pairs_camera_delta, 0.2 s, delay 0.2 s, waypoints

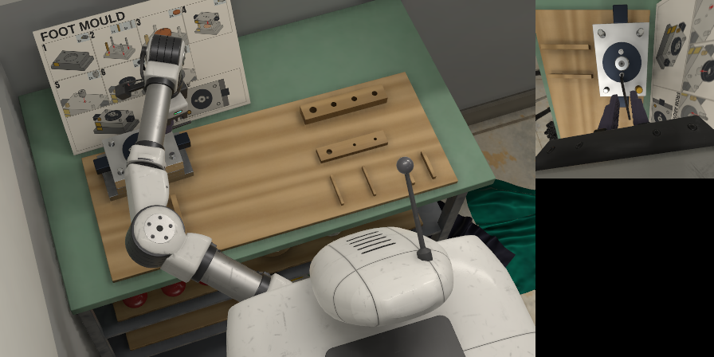R -218 -115 1805, -12 53 84, -52 -75 40, 20. Base. Camera 1684, 1 -48 -88

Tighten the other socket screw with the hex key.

position x=-1 y=+11 z=+20 rotation rx=-1.3 ry=-2.2 rz=+0.6 | base forward=+0 left=+0 turn_left=+0.0
